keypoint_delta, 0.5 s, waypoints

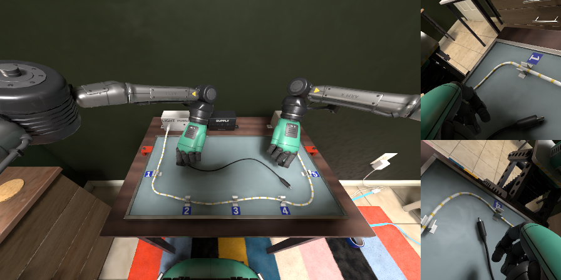R 231 388 289, -6 99 10, -22 9 -97, 14, tips 17 26 106, 17 68 108, 6 43 74, -10 40 66, -21 39 60. L -72 396 288, 0 100 -1, 40 1 92, 14, tips 17 -26 107, 17 -67 108, 7 -43 74, -10 -40 66, -21 -39 59. Base. Head 0 35. Camera 429, 0 72 69, 100 0 0

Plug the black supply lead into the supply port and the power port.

R496510451528505468497500497t500500500i500500500m500501500r500500500l500500500 L467503510502501492492501509t500500500i500500500m500500500r500500500l500500500 B500500500
